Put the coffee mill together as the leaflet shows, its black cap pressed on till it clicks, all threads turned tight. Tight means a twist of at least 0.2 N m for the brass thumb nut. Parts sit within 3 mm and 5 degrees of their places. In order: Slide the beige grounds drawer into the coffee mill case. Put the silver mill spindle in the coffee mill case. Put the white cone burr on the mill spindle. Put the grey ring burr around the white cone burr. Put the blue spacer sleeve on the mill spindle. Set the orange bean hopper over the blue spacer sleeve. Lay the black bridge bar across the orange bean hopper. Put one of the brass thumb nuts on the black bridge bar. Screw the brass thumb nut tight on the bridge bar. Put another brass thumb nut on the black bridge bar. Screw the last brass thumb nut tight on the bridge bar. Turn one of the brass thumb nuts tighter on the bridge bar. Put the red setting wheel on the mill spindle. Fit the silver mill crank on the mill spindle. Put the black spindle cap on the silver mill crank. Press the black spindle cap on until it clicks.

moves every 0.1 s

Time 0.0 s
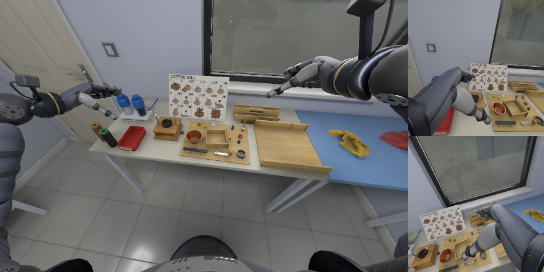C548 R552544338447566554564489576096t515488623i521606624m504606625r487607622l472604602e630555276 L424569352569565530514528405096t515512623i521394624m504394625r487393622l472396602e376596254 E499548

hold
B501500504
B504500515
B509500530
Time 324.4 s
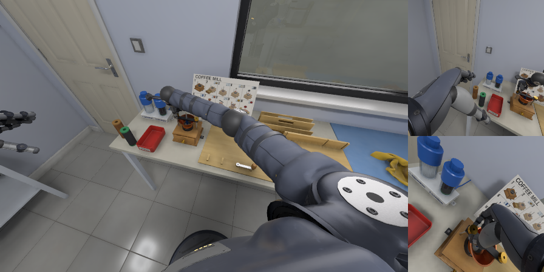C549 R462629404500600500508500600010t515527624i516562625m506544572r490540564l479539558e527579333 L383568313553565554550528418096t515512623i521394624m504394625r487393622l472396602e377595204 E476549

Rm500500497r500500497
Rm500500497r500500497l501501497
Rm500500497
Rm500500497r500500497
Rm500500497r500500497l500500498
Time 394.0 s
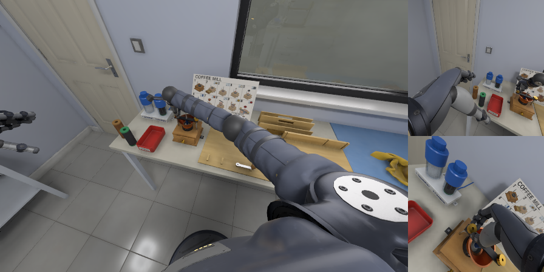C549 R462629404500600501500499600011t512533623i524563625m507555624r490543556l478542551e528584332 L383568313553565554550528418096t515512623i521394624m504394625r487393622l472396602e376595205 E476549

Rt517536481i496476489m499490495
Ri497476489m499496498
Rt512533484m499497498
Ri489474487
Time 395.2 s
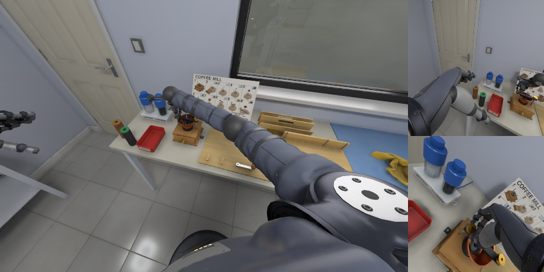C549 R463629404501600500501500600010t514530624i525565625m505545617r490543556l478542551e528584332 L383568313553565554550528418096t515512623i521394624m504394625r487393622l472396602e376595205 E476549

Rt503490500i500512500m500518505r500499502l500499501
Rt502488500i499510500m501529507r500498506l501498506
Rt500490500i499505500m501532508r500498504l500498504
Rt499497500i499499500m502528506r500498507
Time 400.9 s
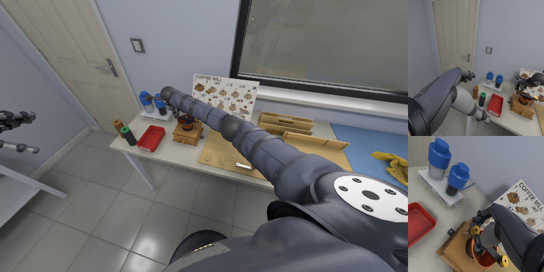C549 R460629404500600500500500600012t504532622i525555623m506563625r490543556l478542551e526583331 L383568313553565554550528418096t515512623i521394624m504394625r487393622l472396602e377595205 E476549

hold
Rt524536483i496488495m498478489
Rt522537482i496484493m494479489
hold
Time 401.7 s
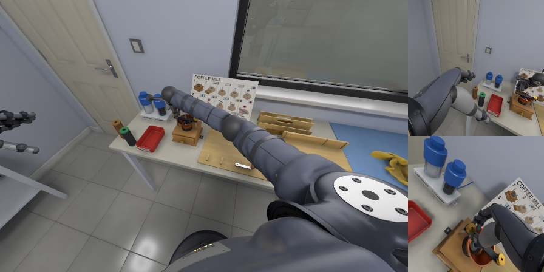C549 R461629404501600500501500600011t515531624i522562625m506553621r490543556l478542551e526584332 L383568313552565554550529418096t515512623i521394624m504394625r487393622l472396602e375595205 E476549

hold
hold
Rt505535483i498480492m499492496
hold
hold
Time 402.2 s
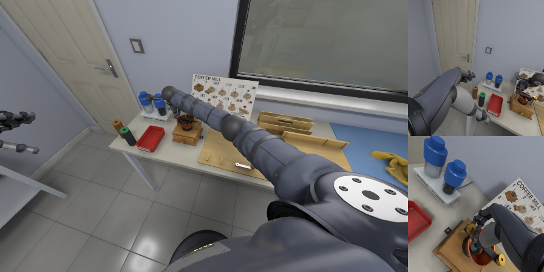C549 R461629404501600500501500600009t510533623i523562625m505552621r490543556l478542551e526583332 L383568313553565554550529418096t515512623i521394624m504394625r487393622l472396602e376595205 E476549

hold
R490499498 L498501501
Rt512533484
hold
L497502501
Rt513533484
hold
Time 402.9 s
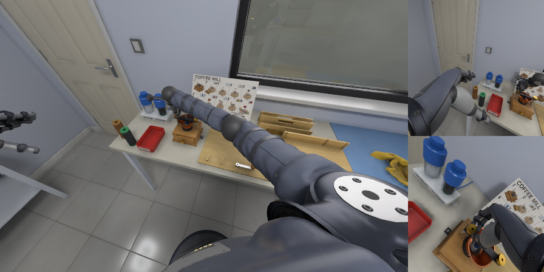C549 R462629404501600500502500600008t510533623i523562625m505551621r490543556l478542551e526583332 L383568313553565554550528418096t515512623i521394624m504394625r487393622l472396602e376595205 E476549

hold
Rt514533484i497480491
hold
hold
R498501500500500500500t515534484i499480492m501494497
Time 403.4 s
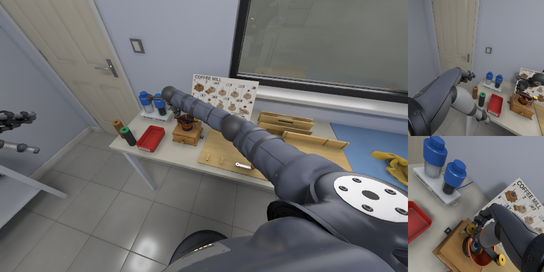C549 R462629404501600500502500600008t510533623i521561625m505551621r490543556l478542551e526584332 L383568313553565554550528418096t515512623i521394624m504394625r487393622l472396602e376595205 E476549

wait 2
Ri498478491m500501501
hold
Rt509524490i499484494
Rt503507498i501495499m500501500
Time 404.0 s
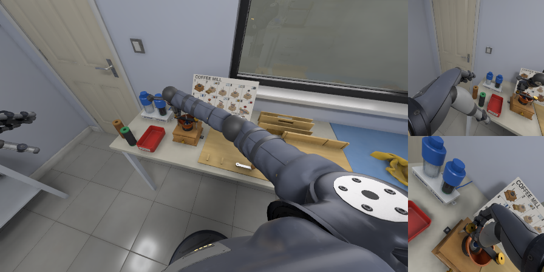C549 R463629404501600501503499600005t513534623i521562625m505546618r490543556l478542551e527584332 L383568313553565554550529418096t515512623i521394624m504394625r487393622l472396602e376595205 E476549

Rt500499500i501501500
Rt500498500i500502500m500503500
Rt501498500i500504500m501505501
Rt501497500i500505500m501508503
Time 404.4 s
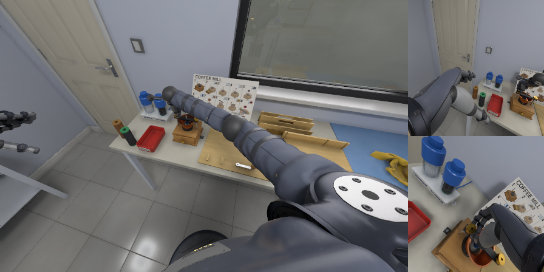C549 R463629405501600501503499600010t511530623i522564625m505546616r490543556l478542551e527584332 L383568313553565554550528418096t515512623i521394624m504394625r487393622l472396602e376595205 E476549

Rt503489500i501511500m501520506r500500503l500499501
Rt504488501i501507500m501526508r500497506l501498506
Rt503492501m501532509r500498504l500498504
Rt501498501i501501500m500516504r500498506l501498504
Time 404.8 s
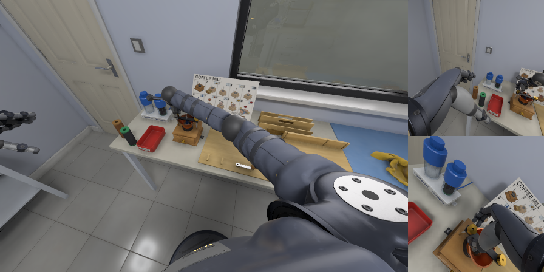C549 R462629404501600501502499600037t515519624i523573625m507571624r490541561l478540555e527584331 L383568313553565554550528418096t515512623i521394624m504394625r487393622l472396602e377595205 E476549

Rm500504501r500499505l500499504
Rm500497500
Rm500496500
hold
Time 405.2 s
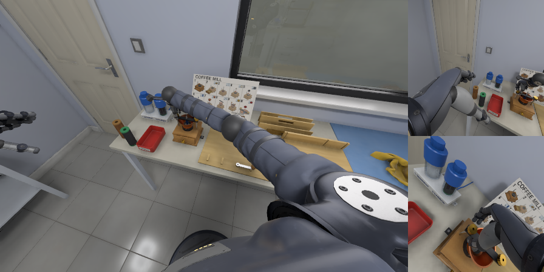C549 R462629404501600501502499600039t515520624i523573625m507574625r490540565l478539559e527584331 L383568313553565554550528418096t515512623i521394624m504394625r487393622l472396602e376595205 E476549

Rl501500501
hold
hold
hold
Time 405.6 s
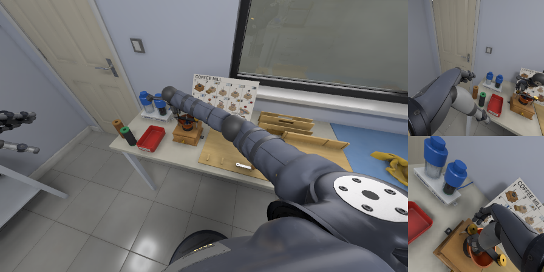C549 R462629404501600500502500600038t515520624i523573625m506573625r490540566l479538559e527584331 L383568313553565554550528418096t515512623i521394624m504394625r487393622l472396602e377595205 E476549

hold
hold
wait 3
R496498499500491501500
R493498498500483501500
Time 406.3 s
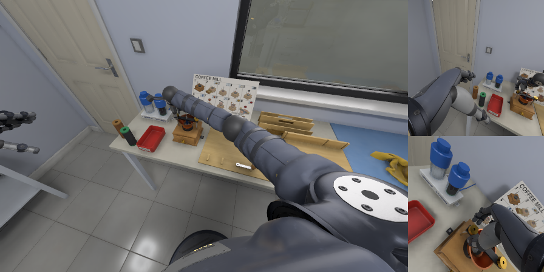C549 R461629404500600500493500600038t515520624i523573625m506573625r490540566l479539559e528584332 L383568313553565554550528418096t515512623i521394624m504394625r487393622l472396602e377595205 E476549

R495499499500481500500
R499500499500481500500
R500500499500482501500
R501500499500482500500
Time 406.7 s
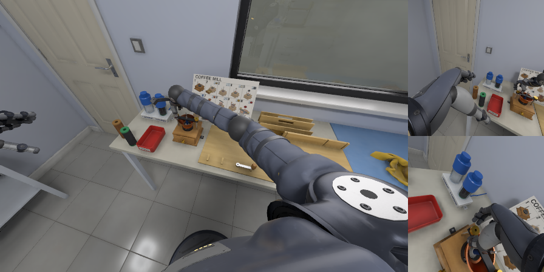C549 R460629403500600500465500594038t515520624i523573625m506573625r490540566l479539559e533585332 L383568313553565554550528418096t515512623i521394624m504394625r487393622l472396602e377595205 E476549

R500500499500482500500
R500499500500482500500
R500499500500482500500
R501499500500483501500
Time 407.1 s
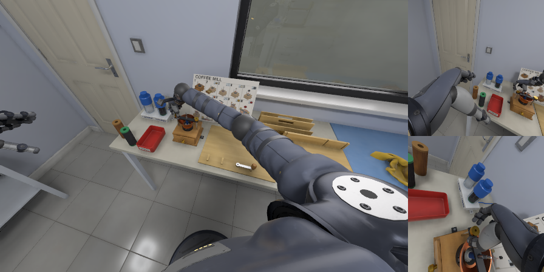C549 R460629403500600501441500581038t515520624i523573625m506573625r490540566l479539559e536585333 L383568313553565554550528418096t515512623i521394624m504394625r487393622l472396602e377595205 E476549

R501500500500489501500
hold
R500500499
hold
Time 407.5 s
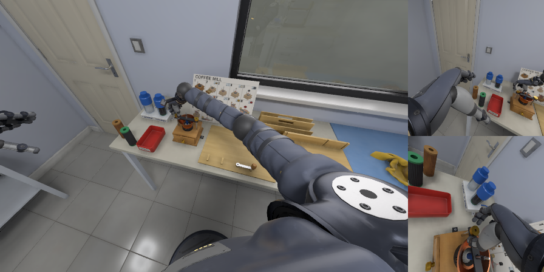C549 R460629403499600501436499577038t515520624i523573625m506573625r490540566l479539559e537585333 L383568313553565554550528418096t515512623i521394624m504394625r487393622l472396602e377595205 E476549

Rt500505500i500495500m500495500
hold
Rt500505500i500495500m500495500
Rt500504500i500495500m500495500
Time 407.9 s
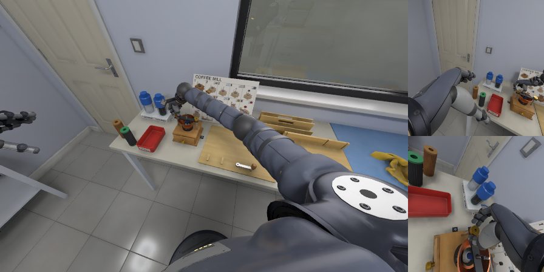C549 R460629403499600501436499577028t515525624i523568625m506568625r490540566l479539559e537585333 L383568313553565554550528418096t515512623i521394624m504394625r487393622l472396602e377595205 E476549

Rt500504500i500495500m500495500
Rt500504500i500495500m500495500
Rt500505500i500495500m500495500
Rt499500500i500495500m500499500
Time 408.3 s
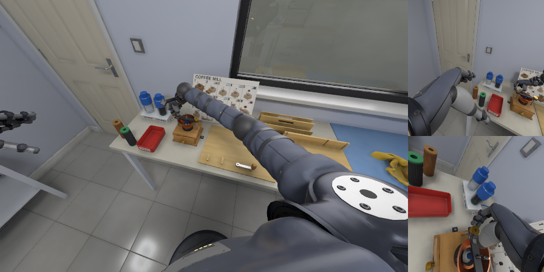C549 R460629403499600501436499577020t515528625i524562626m507564626r490540566l479539559e537585333 L383568313553565554550528418096t515512623i521394624m504394625r487393622l472396602e377595205 E476549

Ri500495500
Ri500495500m500500499
Ri500494500
Rt501508498i499497498m500496498
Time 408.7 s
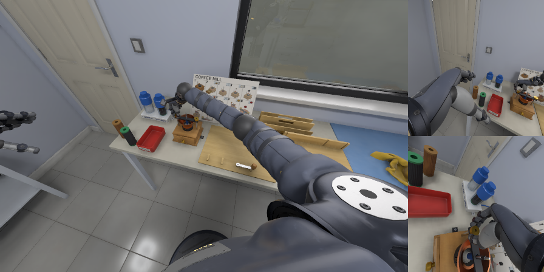C549 R460629403499600501436499577019t515527625i524558626m507564625r490540566l479539559e537585333 L383568313553565554550528418096t515512623i521394624m504394625r487393622l472396602e377595205 E476549

Rt502518495i498493497m499491497r500501498l500501498
Rt503526491i498490495m499487495r500500497l501500497
Rt502524492i498489496l501500497
Rr500500497l501500497
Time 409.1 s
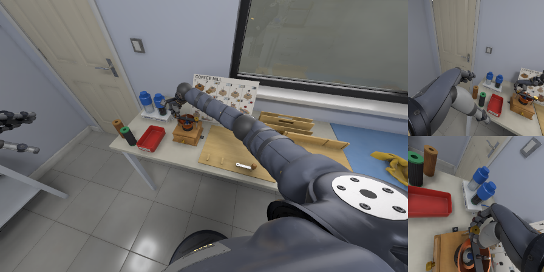C549 R460629403499600500436499577015t515530624i524557625m506563625r490540563l479539557e537585333 L383568313553565554550528418096t515512623i521394624m504394625r487393622l472396602e377595205 E476549

Rt503526490i498488495m499486494r500500497
Rt502525491m499487495l500500498
Rt502523492i498490496m500488495r500500497l500500498
Rt503526490i497489495m500486494l500500498
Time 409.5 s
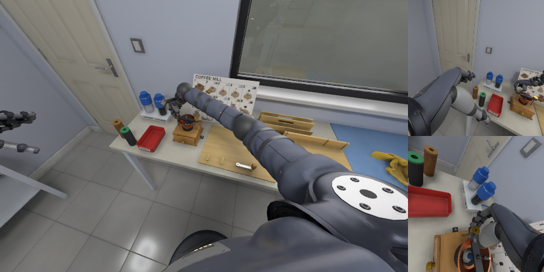C549 R460629403499600501436499577014t515530624i524556625m506563625r490540560l479539554e537585333 L383568313553565554550528418096t515512623i521394624m504394625r487393622l472396602e377595205 E476549

Rt503529488i497488495m500485493r500501497l500501498
R501499501500504500500t502523492i498491496m499488495l500501498
R500499501500512500500t503526490i498489495m499486494r500501498
R500500501500517500500t503529488i497487495m499485493r500501499l500501499
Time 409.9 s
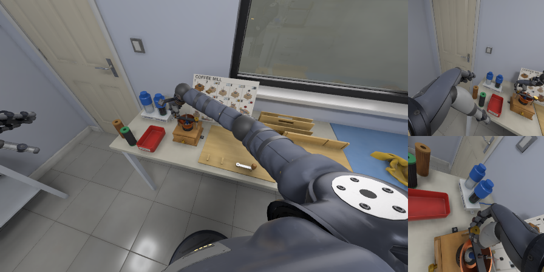C549 R460629403499600500445499583014t513530624i524555624m506563625r490541557l479540552e537585333 L383568313553565554550528418096t515512623i521394624m504394625r487393622l472396602e377595205 E476549

R500500501500519500500t505533486i497487495m499483492
R500499502500519500500r499501499l500501499e492496500
R500500502500519499500t509533486i497489495r499501499l500501499
R501500502500519499500m499481491
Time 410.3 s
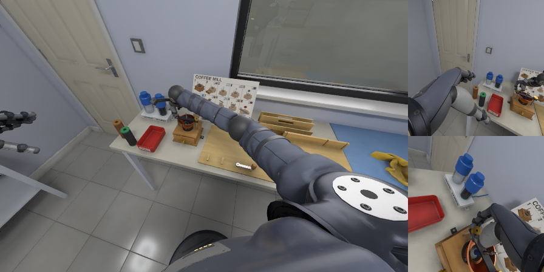C549 R459629403500600500469500595007t515534623i522550622m506564625r490542556l478541551e533585333 L383568313553565554550528418096t515512623i521394624m504394625r487393622l472396602e377595205 E476549

R502500503500520500500
R504500503500520500500t501525489i499493497m500478490r500501500
R506500501500520499500t499519491i498490496m501482492
R507500499500515499500
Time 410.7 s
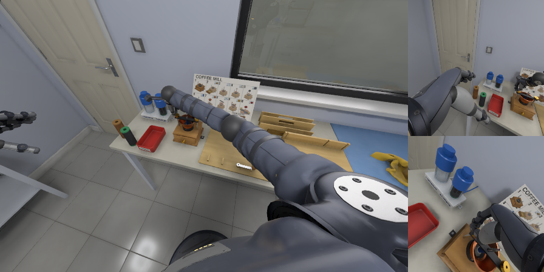C549 R459629404499600501496499600000t521547619i523554624m508560625r490543556l478542550e527583331 L383569313553565554550528418096t515512623i521394624m504394625r487393622l472396602e377595204 E476549

R507500498500508499500t499517491i496486494m498484493 L503498498
Rt499518491i497484493m496483492
R506500498m496483492 L503498498
Ri498483493
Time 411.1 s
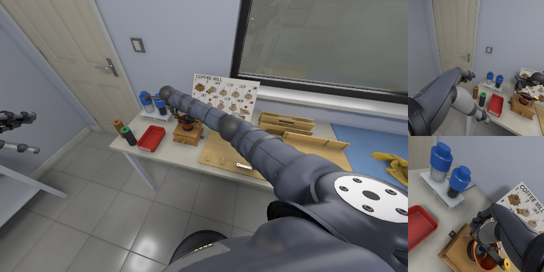C549 R458629404499600501500499600000t519548619i524554625m505560625r490543556l478542550e525583330 L383569313553565554550528418096t515512623i521394624m504394625r487393622l472396602e378595204 E476549

Ri496483493m500482491
Rt500517491
Ri498481492m498482492
Rt499518491
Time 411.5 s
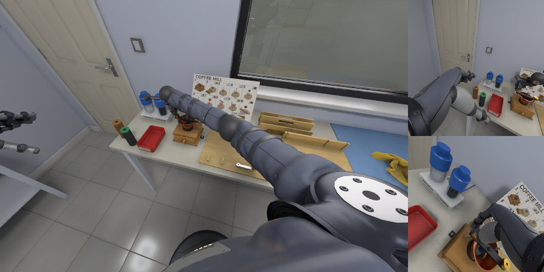C549 R458629404499600501500499600000t519549620i520556626m506559626r490543556l478542550e525583330 L383569313553565554550528418096t515512623i521394624m504394625r487393622l472396602e377595204 E476549

L502498498
Rm501481490
Ri500480491
Rt500518490
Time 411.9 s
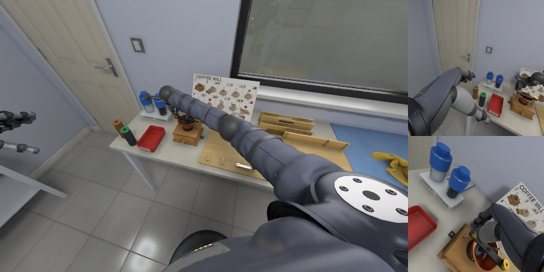C549 R458628404499600501500499600000t520549620i523556626m503559626r490543556l478542550e525583330 L383569313553565554550528418096t515512623i521394624m504394625r487393622l472396602e377595204 E476549

hold
Ri495480492
Ri494481492
hold
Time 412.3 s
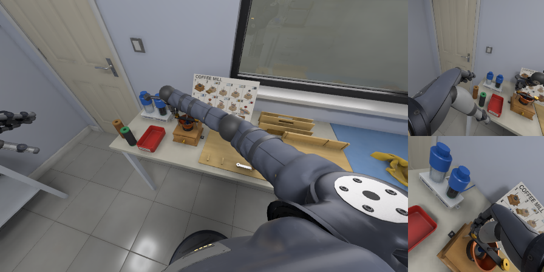C549 R459628404499600501500499600000t521549620i517555626m504559626r490543556l478542550e525583330 L383569313553565554550528418096t515512623i521394624m504394625r487393622l472396602e377595204 E476549

Rt499519490i500479491
Rt498517490
hold
hold
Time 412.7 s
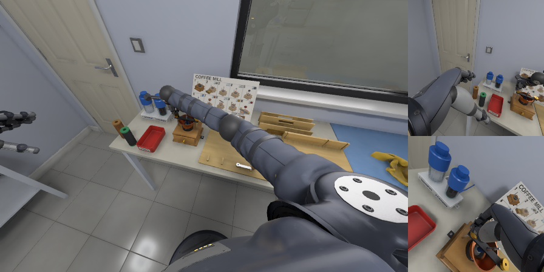C549 R459628404499600501500499600000t523550619i518554626m504558626r490543556l478542550e525583330 L383569313553565554550528418096t515512623i521394624m504394625r487393622l472396602e377595204 E476549

R501498498500500500500
Ri501480491
hold
Rm501485492
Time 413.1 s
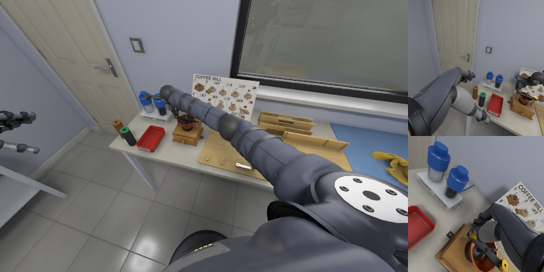C549 R459628405499600502500498600000t524551619i520556627m504555625r490543556l478542550e524582330 L383568313553565554550528418096t515512623i521394624m504394625r487393622l472396602e377595204 E476549

R500498498500500500500
hold
Rt496516490
Rt496515490i498479491
